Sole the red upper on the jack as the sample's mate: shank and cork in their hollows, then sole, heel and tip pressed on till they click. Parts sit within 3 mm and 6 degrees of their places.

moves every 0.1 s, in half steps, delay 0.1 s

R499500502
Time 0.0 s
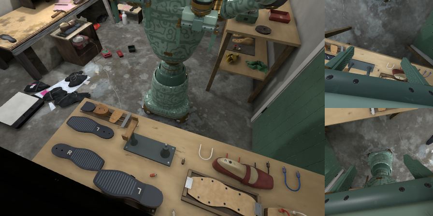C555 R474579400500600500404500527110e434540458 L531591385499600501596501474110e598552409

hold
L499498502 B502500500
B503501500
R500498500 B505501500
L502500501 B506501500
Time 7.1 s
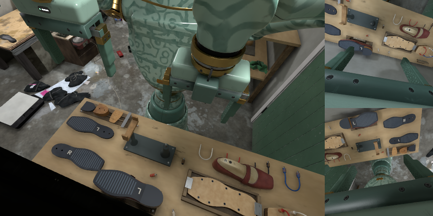C555 R461557313500600499405500531110e427520376 L518571297499600501596501471110e583526327

L500506500502504501500
L501518498504512501500
L501530496503520503500
L504542495505526505500
L504554495507534506500e516554473
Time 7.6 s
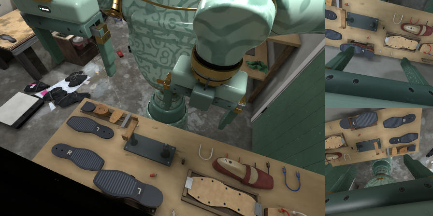C555 R461557314500600499405500531110e427520376 L518576296498600503592503461110e584529325

L506564493506540508500e519568470
L508572492506544510500e525580472
L514580494505546512500e529584477
L521586493504548514500e533592484
L528590495502548515500e538598490
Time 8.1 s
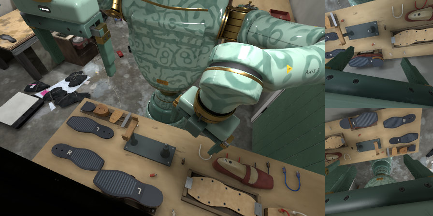C555 R461557313500600499405500531110e427520376 L520595294492599510570513429110e590548318

L535592493500548515500e542598499
L543592495496548513500e547592511
L551594498494548513500e552590521
L558590500491544510500e554584530
L568588500490542507500e556578538
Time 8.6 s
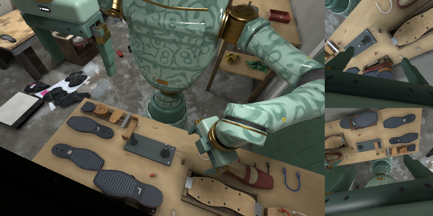C555 R461557313500600499405500531110e427520376 L532621292484598513531518406110e602573319

L574580502489542503500e554566544
L578572505488540499500e553554548
L579566508487538496500e551542549
L579558508487534494500e547530548
L576548509488532490500e541522545
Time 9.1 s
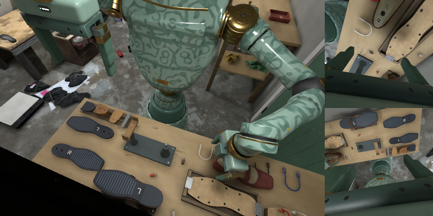C555 R461557313500600499405500531110e427520376 L552641293487599508495507400110e616590331

L570538509489530489500e535516539
L562528509491526489500e530508533
L552522508494522490500e524504527
L542516507496518491500e517502521
L528510506496512493500e512502516
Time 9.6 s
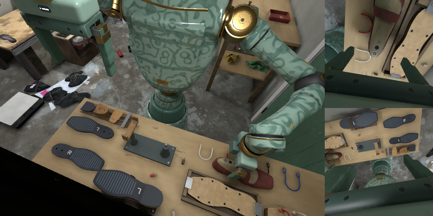C555 R461557313500600499405500531110e427520376 L569650295497600501471501404110e625593341

L516504502497506495500
hold
L500498500500502500500
hold
hold
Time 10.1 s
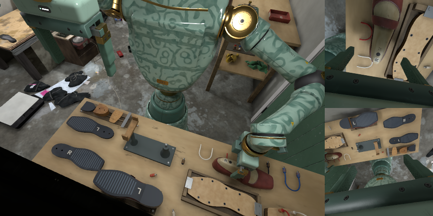C555 R461557313500600499405500531110e427520376 L572651296500600500466500406110e627593343

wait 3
R504502501499500498500
R511508499499500496500
R515516498500502492500
R524520496502504486500e493510496
R532526497501506482500e491510495
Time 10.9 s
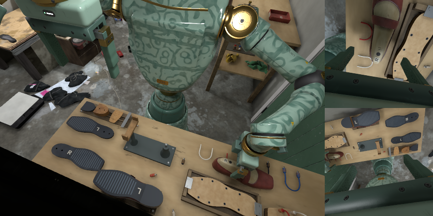C555 R463559313503600499405503531110e426521375 L572651296500600500466500406110e627593343

R540528497502508478500e488518492
R549530497504512472500e482524489
R561534498506514464500e480528488
R568530500509518459500e481530486
R578526505515524454500e479534488
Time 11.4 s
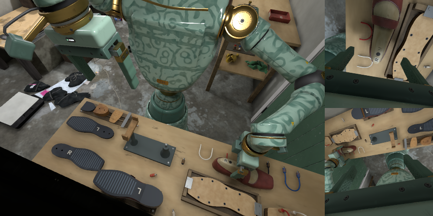C555 R475567312526597501411523540110e423526373 L572650296500600500466500406110e627593343

R583518507520530450500e477536487
R587510508526536445500e475542487
R588498506535542441500e475546487
R584486503544548438500e472550490
R580474497556552435500e472556490
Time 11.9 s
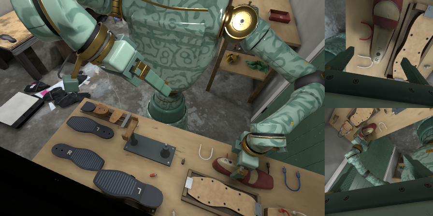C555 R497572313567574505445546570110e417536369 L572651296500600500466500406110e627593343

R568468488566556433500e471560492
R552464477579558433500e472560494
R533466465590560432500e471558498
R513476454600562432500
R495494445610560435500
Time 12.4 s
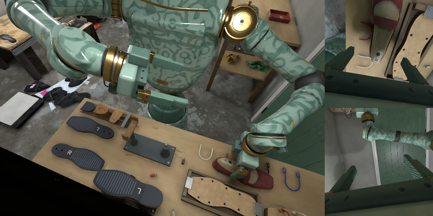C555 R514564308597523491509500600110e411550367 L572650296500600500466500406110e627593343

R479518440615558439500
R468544437618558442500
R461570439619558446500
R459590447615556451500
R460606458609556460500
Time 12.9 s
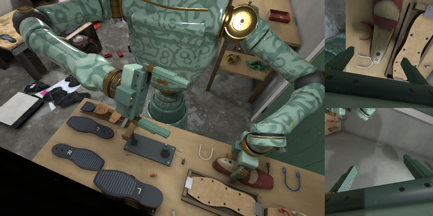C555 R508572293585504448524409533110e405566368 L572651296500600500466500406110e627593343

R463616469602556470500e508540494
R468616481592554482500e518532488
R475612493586550491500e526522482
R478604506577546499500e531512478
R481594517569540507500e533510478
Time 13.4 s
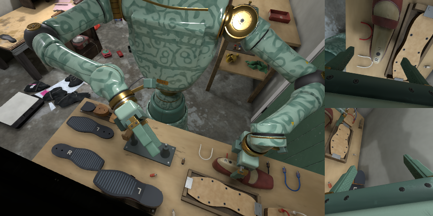C555 R499602286557544431492419442110e408576366 L572650296500600500466500406110e627593343

R486582529565536512500e538506477
R489570540560532517500e539504478
R489558547553526517500e539500478
R490546549549522518500e536500481
R491536554545518519500e536500481
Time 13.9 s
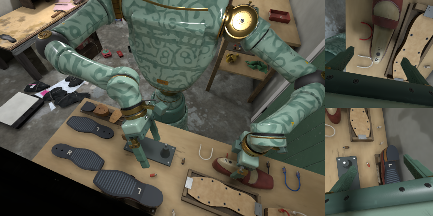C555 R495623294531583453474460412110e418578360 L572650296500600500466500406110e627593343

R493528554540514520500e533502484
R494520550534510520500e533498484
R495514546531508517500e530500488
R495508540527506516500e525500491
R497504534523502515500e523502492
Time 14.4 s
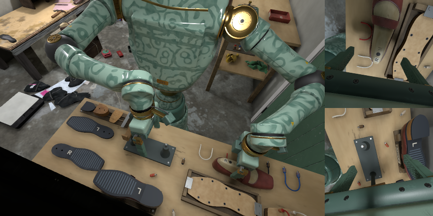C555 R493630308512598483467487407110e426578357 L572650296500600500466500406110e627593343

R498502529517500513500e521502493
R497500524514500510500e516502494
R497498520510500507500e511500497
R498498514509500505500e507498498
Re507500498
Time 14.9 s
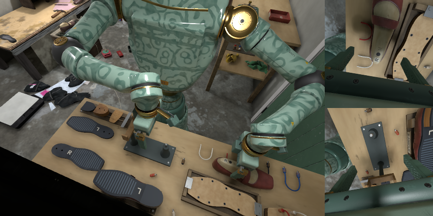C555 R493630315501600498466498406110e430579355 L572651296500600500466500406110e627593343

hold
R499500502499500502500
hold
hold
L512518495500498500470
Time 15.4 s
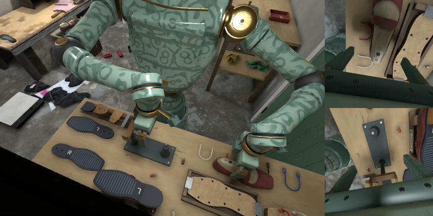C555 R493630316500600500466500406110e431579355 L572650296500600500466500406110e627593343

L521538491
L521552491
L517558492
L514558496
L511552497
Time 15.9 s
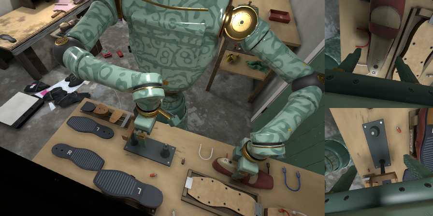C555 R493630316500600500466500406110e431579355 L576661294500600500467500406080e627597344

L509542498
L505532497
L502516499
hold
hold
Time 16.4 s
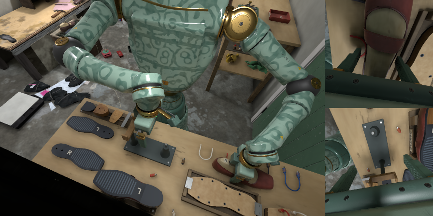C555 R493630316500600500466500406110e431579355 L578671293500600500467500406080e625601345

hold
hold
hold
L501498502
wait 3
L500498500500500500460
L500498500500500500460
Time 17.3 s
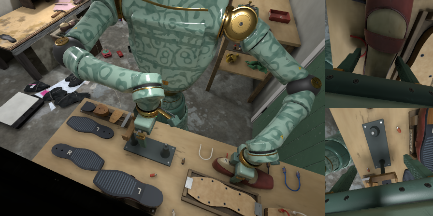C555 R493630316500600500466500406110e431579355 L578671293500600500467500406080e626600345

L500498500500500500460
L499500502500498500490
L499500502500498500490
L500500500500500500490
L500500500500500500490
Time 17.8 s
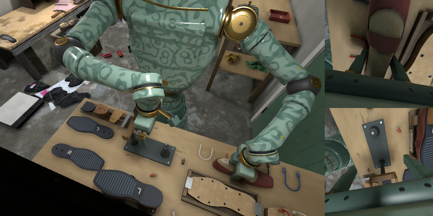C555 R493630316500600500466500406110e431579355 L578671293500600500467500405053e626600345

L500500500500500500490
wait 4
L504500509
L505498518
L508500525
L506500522
L504500514
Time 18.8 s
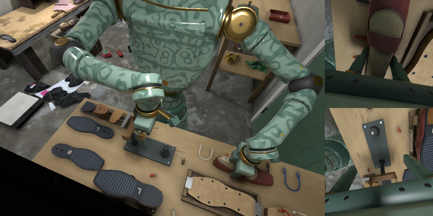C555 R493630316500600500466500406110e431579355 L579671296500600500467500406052e628599347

hold
hold
hold
L499500502500500500536
hold
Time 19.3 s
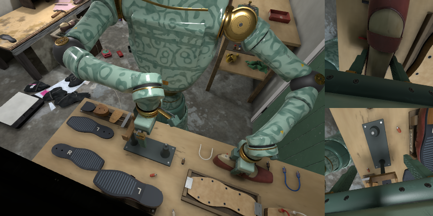C555 R493630316500600500466500406110e431579355 L580671297500600500467500406054e629598348

L500498500
hold
hold
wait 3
L500490508500508500500
L501480517500518500500
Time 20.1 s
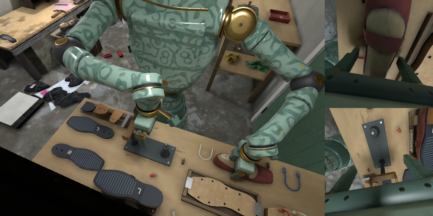C555 R493630316500600500466500406110e431579355 L580671297500600500467500406088e629598348

L502470523500526500500
L501466525500530500500
L501464527500534500500
L502462530502534501500
L502462530502534501500
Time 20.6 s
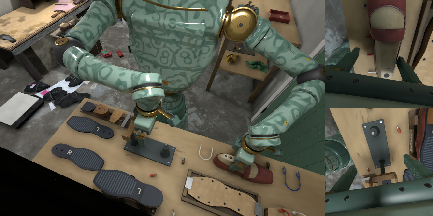C555 R493630316500600500466500406110e431579355 L580663303500600499446500416088e632592350

L500462529500532500500
L501468525500528500500
L500472521500524500500
L500480516502520501500
L501484513502514501500
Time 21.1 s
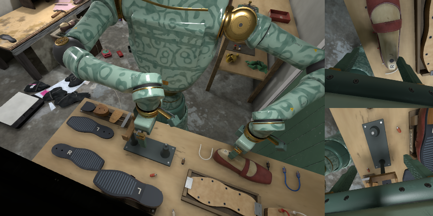C555 R493630316500600500466500406110e431579355 L580654309500600500425500434088e636584353

hold
L501496502500502500500
hold
hold
L497500495500490500500
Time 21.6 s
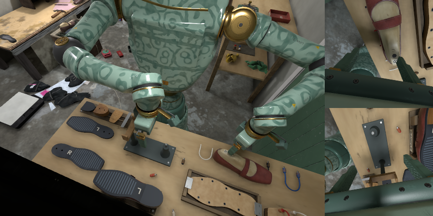C555 R493630316500600500466500406110e431579355 L580652311500600500421500439088e637582354

L495500488500480500500
L494502484500476500500
L494502484500474500500
L495500482498472499500
L493500481498474499500
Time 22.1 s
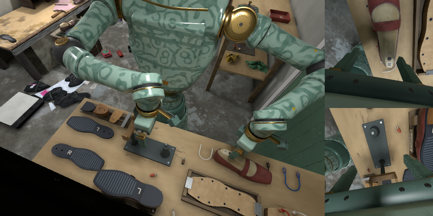C555 R493630316500600500466500406110e431579355 L579653308500600500432500427088e635585352

L492502483500474500500
L494504484500472500500
L497508482500474500500
L497518482500476500500
L501544488500486500500
